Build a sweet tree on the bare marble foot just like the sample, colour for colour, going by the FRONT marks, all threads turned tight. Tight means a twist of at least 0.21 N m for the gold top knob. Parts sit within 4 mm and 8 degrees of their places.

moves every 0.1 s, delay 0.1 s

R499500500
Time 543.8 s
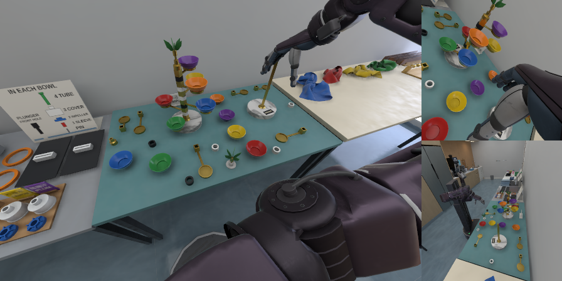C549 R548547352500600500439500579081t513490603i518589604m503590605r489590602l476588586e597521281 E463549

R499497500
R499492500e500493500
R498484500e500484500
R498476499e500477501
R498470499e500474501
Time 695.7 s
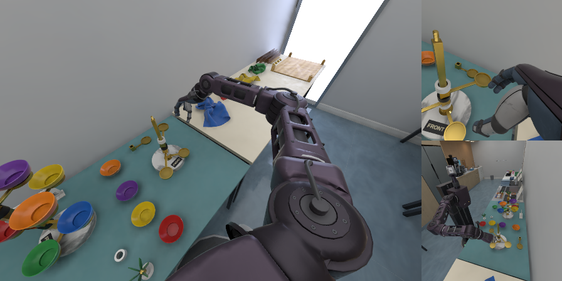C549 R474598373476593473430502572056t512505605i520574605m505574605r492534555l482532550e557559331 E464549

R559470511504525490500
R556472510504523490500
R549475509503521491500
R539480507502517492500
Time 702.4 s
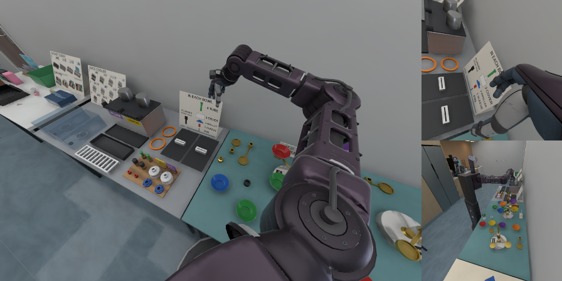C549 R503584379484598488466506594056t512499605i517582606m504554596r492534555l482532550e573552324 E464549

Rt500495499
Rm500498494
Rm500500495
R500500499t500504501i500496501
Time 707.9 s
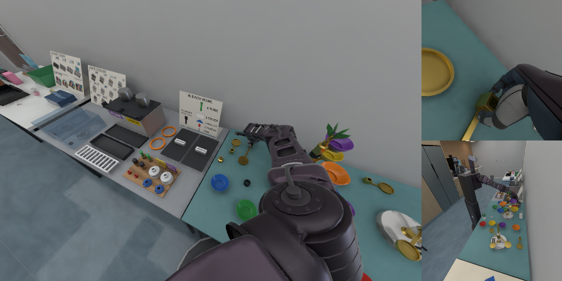C549 R563673391506598483550512586014t513521604i513558605m505537562r492534556l483533550e556585324 E464549

Rt500499500i500497500
Ri500496500
Rt500506499i500495499
Rt502521494i503482494m500500498r500500498l500500498
Rt504532486i505471486m500500497
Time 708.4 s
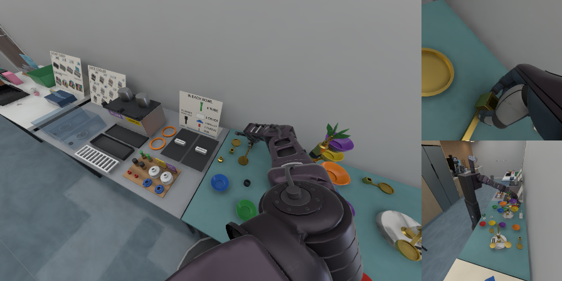C549 R563673391506598483550512586011t513522604i513555605m505537562r492534556l483533550e556585324 E464549

Rt504534484i505469483r500500497l500500498
Rt504534484i505468483m500500497l500500498
Rr500500498
Rm500500497r500500498l500500498
R500499498r500500498
hold
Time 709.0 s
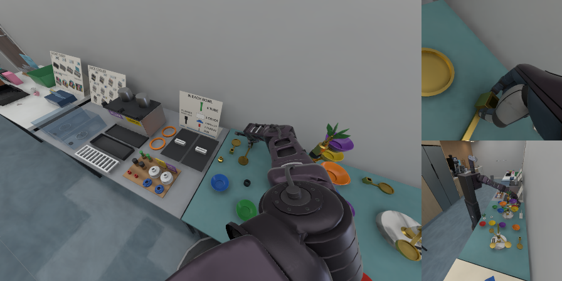C549 R563673391506598483550512586009t513524604i513554605m505537557r492534551l482533546e556585324 E464549

R500498498m500500498r500500498l500501498
R500495498
R499489498
R499480498500499500500t504534483m500501498r500501498l500501499
R498471497500497500500
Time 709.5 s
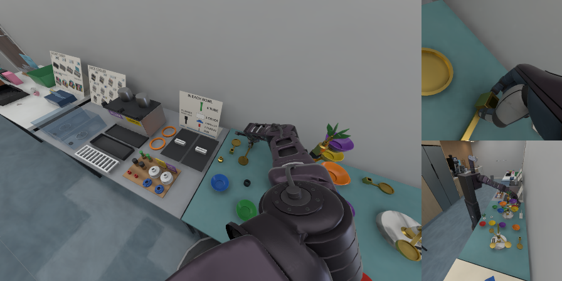C550 R563671390506598483550512586009t513524604i513554605m505537555r492534549l482534544e557584324 E464549

R496461493499492500500
R493454488499486501500
R489450482499479501500r499501499
R486449477500472501500
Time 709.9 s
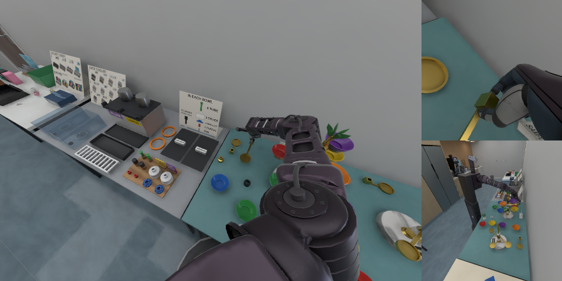C550 R562659389508598484542512590010t513524604i513554605m505538553r492535548l482535543e569573322 E464549

R483448474499467500500
R483448472499465500500
R482454472499464500500
R482461471499464501500
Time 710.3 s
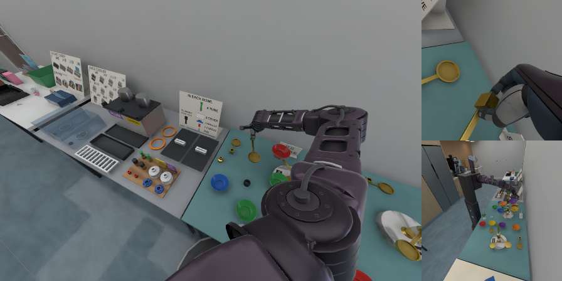C549 R557641380514598488505511599010t513524604i513554605m505538553r491536547l482535543e583560314 E464549

R482473472499464501500
R483482472499464501500
R483491472499464500500
R482496472499464500500
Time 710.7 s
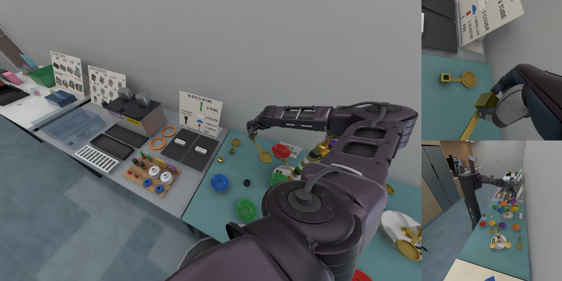C549 R551630370517598495461511591010t513524604i513554605m505538553r491536547l482535543e592553306 E464549

R482499472499464500500e507497491
R483500473499464500500
R483500472499464500500
R483499472500464500500
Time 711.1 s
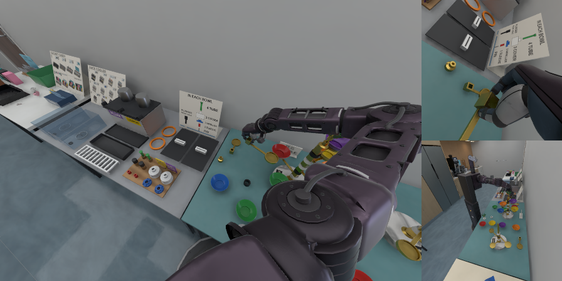C549 R545628360518598503425512565010t513524604i513554605m505538553r491536547l482535543e594550302 E464549

R482499472500464500500
R482499473500464500500
R483500473499464500500
R483500473499464500500
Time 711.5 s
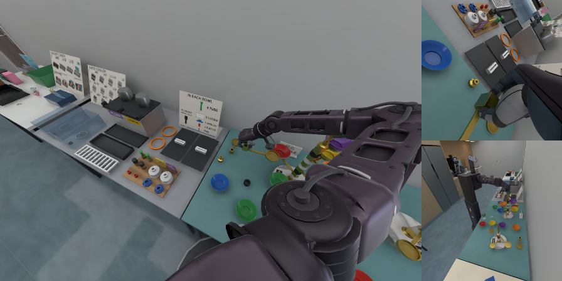C549 R539628351515598511404512525010t513524604i513554605m505538553r491536547l482535543e595549301 E464549

R483499472499464500500
R483499473500464500500
R483499473500465500500
R483499473500464499500
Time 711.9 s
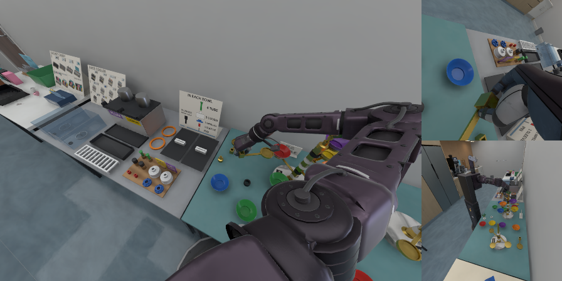C549 R533628341509598516403512479010t513524604i513554605m505538553r491536547l482535543e594550302 E464549

R484499473500464499500
R484499473500464499500
R484499473500465500500
R484499473500465500500
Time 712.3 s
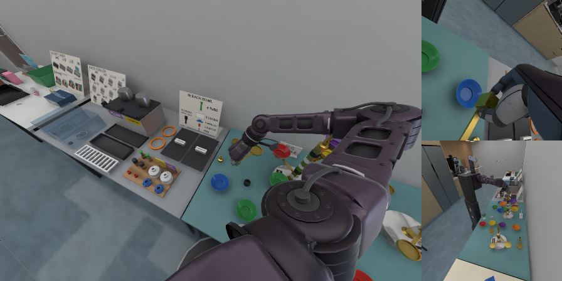C549 R527628330500598519426512434010t513524604i513554605m505538553r491536547l482535543e591553307 E464549

R484499474500465499500
R484500473500465499500e485509518
R484499474500465499500e482508519
R484499474500465500500
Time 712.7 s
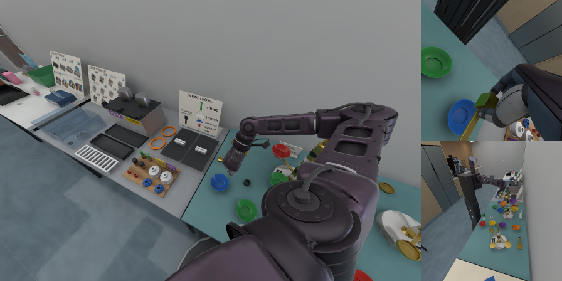C549 R522628321493598517458512410010t513524604i513554605m505538553r491536547l482535543e587557311 E464549

R486499476500468500500
R488499479500473500500
R491499484501480500500
R493499489501487500500
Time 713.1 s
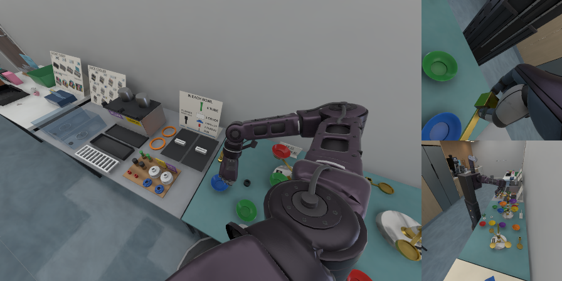C549 R516629312486598512498512401010t513524604i513554605m505538553r491536547l482535543e580560318 E464549

R496499494501493500500
hold
hold
hold
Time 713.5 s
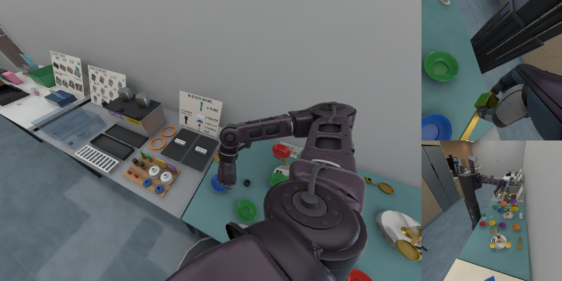C549 R515629309485598511510513401010t513524604i513554605m505538553r491536547l482535543e577562320 E464549

hold
hold
R499500500
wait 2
R499499499
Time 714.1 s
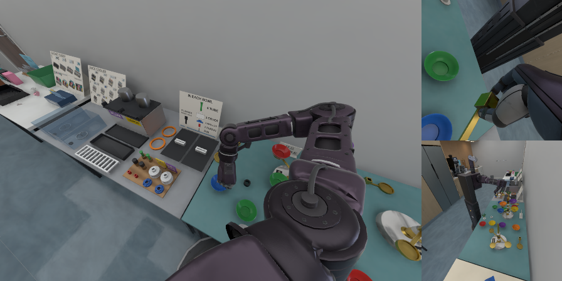C549 R515629310485598511510513401010t513524604i513554605m505538553r491536547l482535543e577562320 E464549

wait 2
B497500497
B489498489
B477497477
B465495465
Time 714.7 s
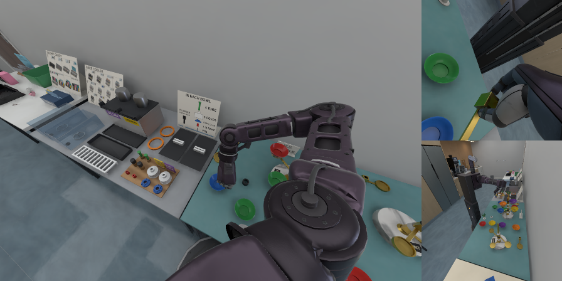C550 R515629309485598511510512401010t513524604i513554605m505538553r491536547l482535543e577562320 E465549

B454495453
B444494444
B438494437
B433493432
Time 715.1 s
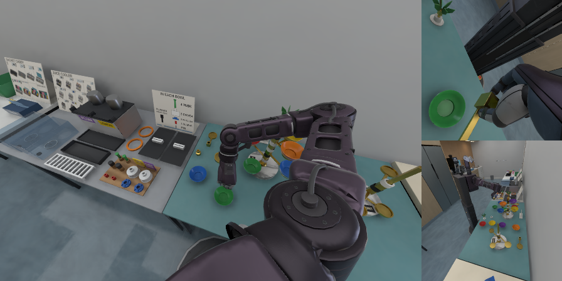C550 R515629309485598511510512401010t513524604i513554605m505538553r491536547l482535543e573562323 E464549

B432493430
B431493431
B433494432
B439494438
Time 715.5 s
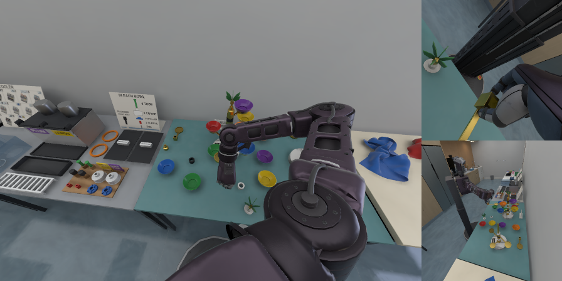C550 R514629309485598511510512401010t513524604i513554605m505538553r491536547l482535543e572562323 E464549

B446495445
B456495456
B467496466
B480497479
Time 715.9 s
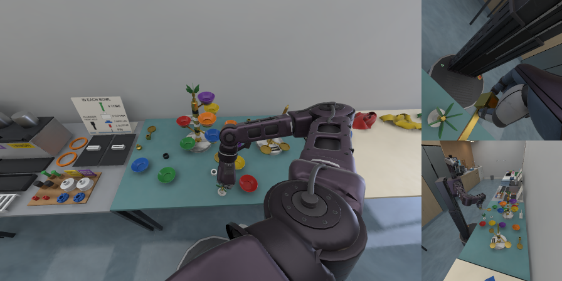C549 R514629310484598511510513401010t513524604i513554605m505538553r491536547l482535543e574562323 E464549

B492498491
B501494493
B507486486
B511476475
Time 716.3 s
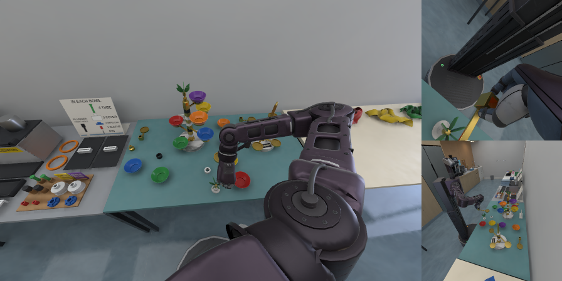C549 R515629310485598511510513401010t513524604i513554605m505538553r491536547l482535543e577562320 E464549

B514466465
Rt503535482i506469484r500501500 B517457456
B520450448
B522446443
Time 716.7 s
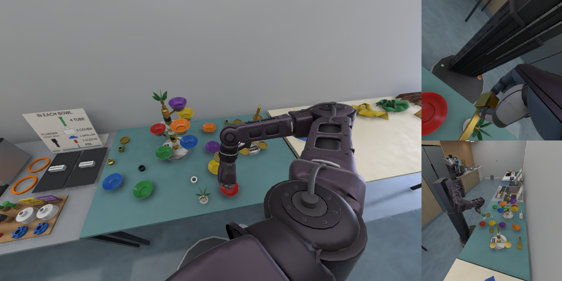C549 R515629310485598511510513401010t513524604i513554605m505538553r491536547l482535543e578562320 E464549

B523441438
B523438436
B523438435
B523440437
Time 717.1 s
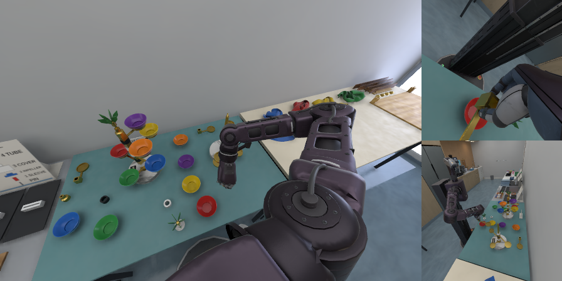C549 R515629310485598511510512401009t512524604i513554605m505538553r491536547l482535543e574562318 E465549

B522443440
B520448446
B518455453
B516462460
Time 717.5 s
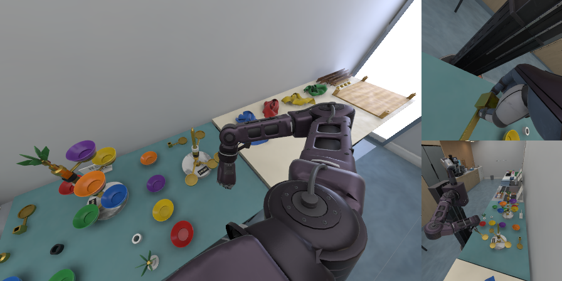C550 R514629309485598511510512401009t512524604i513554605m505538553r491536547l482535543e574562318 E464549

B512471470
B508481480
B504491490
hold
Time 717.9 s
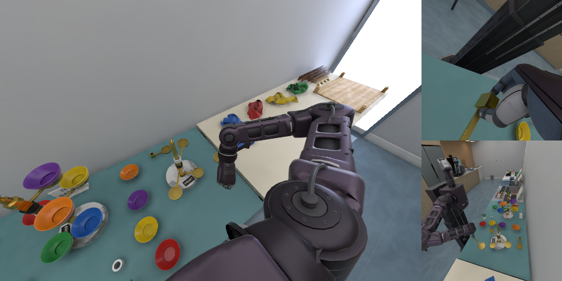C550 R514629309485598511510512401009t512524604i513554605m505538553r491536547l482535543e575562319 E464549

hold
hold
hold
hold
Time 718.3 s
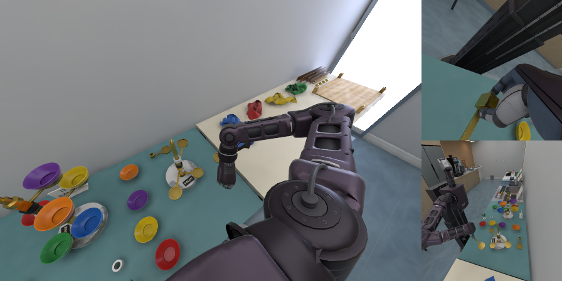C549 R515629310485598511510513401009t512524604i513554605m505538553r491536547l482535543e577562320 E464549

R499503499e500503500
R499510499e501511500
R499519499e501521499
R500525499e501526499
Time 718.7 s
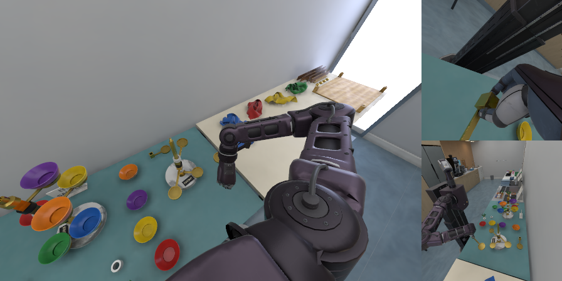C549 R515629310485598511510513401009t512524604i513554605m505538553r491536547l482535543e577560320 E464549

R499526499e501526499
R499522499e501523500
R499513499e501515499
hold
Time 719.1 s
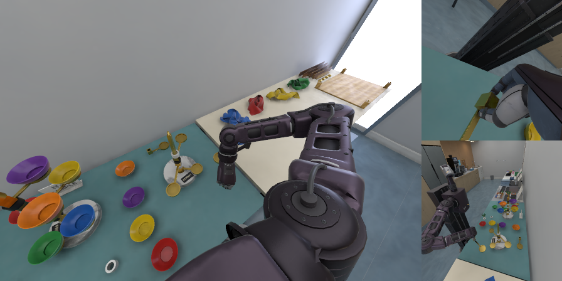C549 R514629309485598511510512401009t512524604i513554605m505538553r491536547l482535543e577561320 E464549

hold
hold
hold
R499500500
R499505500
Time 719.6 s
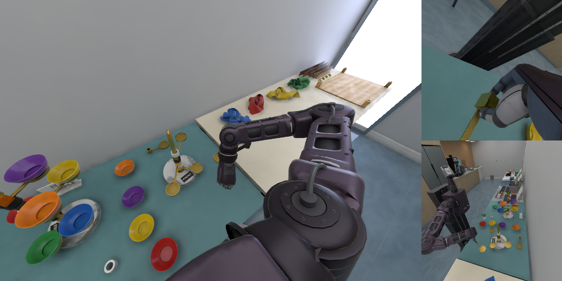C549 R514629309485598511510513401009t512524604i513554605m505538553r491536547l482535543e577562320 E464549

R498511499
R498523499
R498532499
R498539500
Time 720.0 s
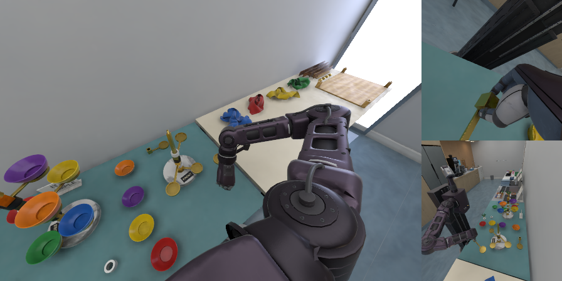C549 R514635310485598511510512401009t512524604i513554605m505538553r491536547l482535543e575565321 E464549

R499539499
R499531499
R500521499
R500510499
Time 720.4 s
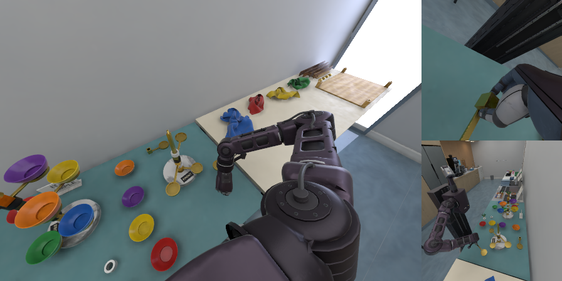C549 R514648309485598511510512401009t512524604i513554605m505538553r491536547l482535543e572570322 E464549

hold
R499500499
hold
hold
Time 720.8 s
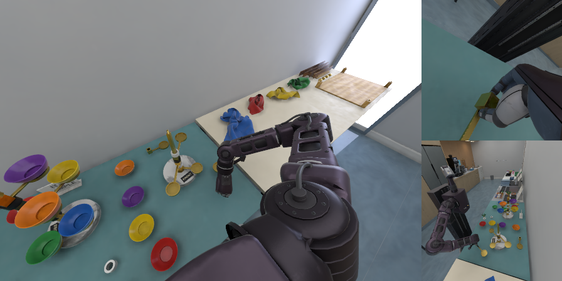C549 R514650309485598511510512401009t512524604i513554605m505538553r491536547l482535543e571571322 E464549

R499503500
R499507499502500500500
R500514499503500500500
R500518499503501500500
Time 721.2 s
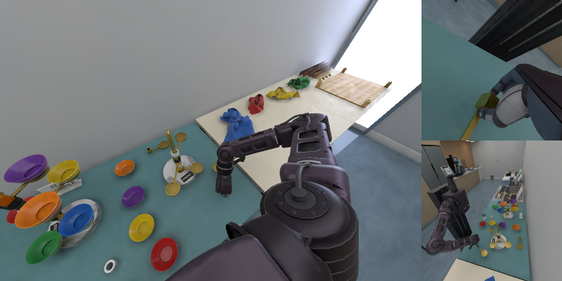C549 R514652310485598511510513401009t512524604i513554605m505538553r491536547l482535543e571572322 E464549

R500518499
R499514499502501500500e494505502
R500509498
R500505499
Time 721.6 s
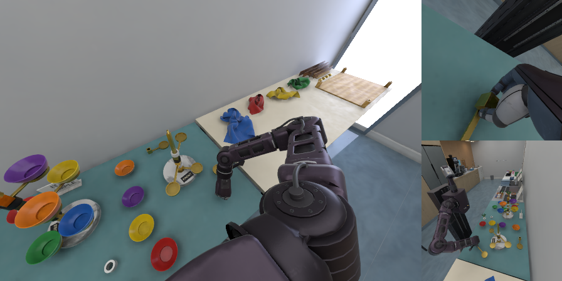C549 R514659309485598514509515402009t512524604i513554605m505538553r491536547l482535543e569575322 E464549

hold
R499500500
hold
hold
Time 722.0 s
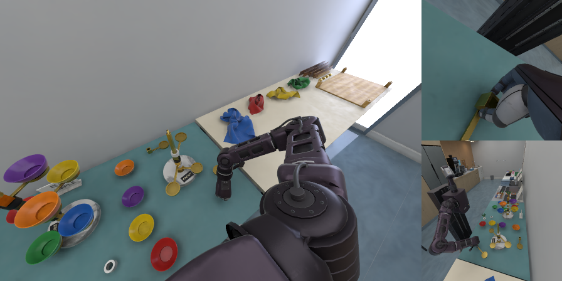C549 R514660309485598514509516402009t512524604i513554605m505538553r491536547l482535543e568575322 E464549

hold
Rt501519493i503483494
Rt499500500i500499500
Rt500498500i500502500
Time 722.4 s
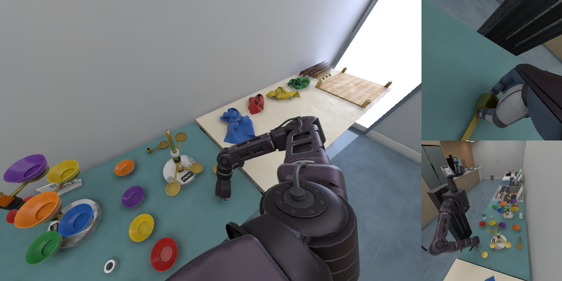C549 R514660310485598514509516402011t512523604i513555605m505538553r491536547l482535543e568575322 E464549

Rt500497500i500504500
Rt501489499i500510500m500499502r500500501l500500501
R500500499t501485499i500514500m500500505r500500503l500499503
Rt500490500i500508500m500500505r500499503
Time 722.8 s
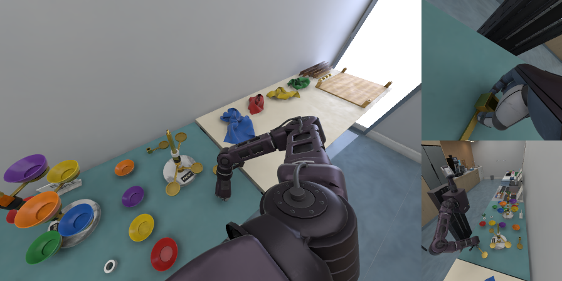C549 R514660310485598515509516402026t513513604i512565605m505537555r491536548l481535544e568575322 E464549

Rt500497500m500500505r500498505l501498504
Rm500499504r500498504l500500503
Rm500499504r500500503
Rr500500502l500500501
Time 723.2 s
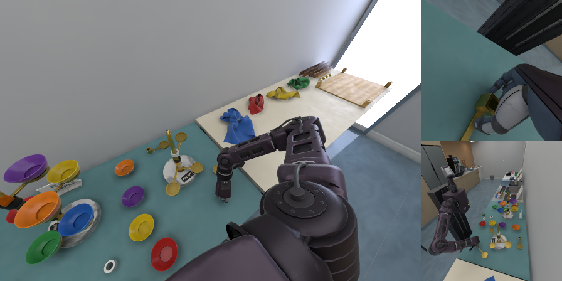C549 R514660310485598515509516402031t513509604i513568605m505537561r491534553l482534548e569575322 E464549

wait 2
Rr500500501l501500501
R499497499
R499493499
R498484500500501499500l500499501
R497474501500503499500
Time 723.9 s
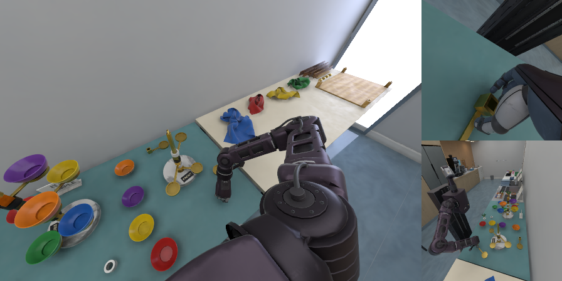C549 R514659309485598515509516402030t513510604i513568605m505536562r492534555l482533550e569574322 E464549

R493463502499507497500
R487455504498513496500
R480454507497520494500
R475459510496526493500
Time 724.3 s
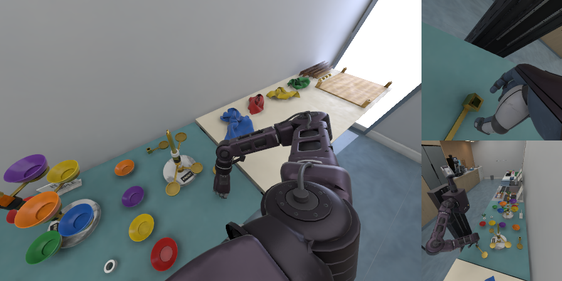C549 R511644311490598515498515401030t513510604i513568605m505536562r492534555l482532550e571568323 E464549

R471470512495530492500
R469482513493533493500
R468492513492535493500e483502509
R468497514492535494500e484502508
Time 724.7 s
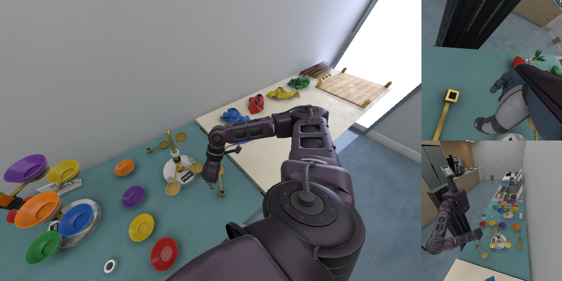C549 R501634315505600509462510408030t513510604i513568605m505536562r492534555l482532550e566568326 E464549

R469499514492535495500e485502507
R470500514491535496500
R471500513491533497500
R474500512492530498500
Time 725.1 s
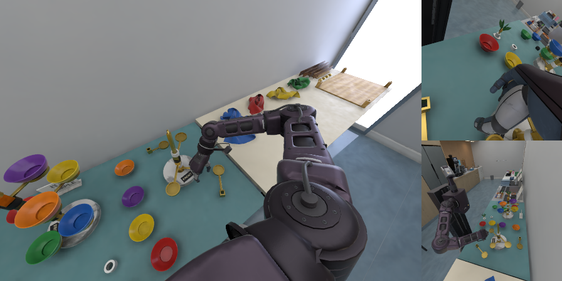C549 R491634319512599496429505429030t513510604i513568605m505536562r492534555l482532550e562569328 E464549

R479500509494524499500
R486500506495518500500
R492500503497510501500
R496500501499505501500
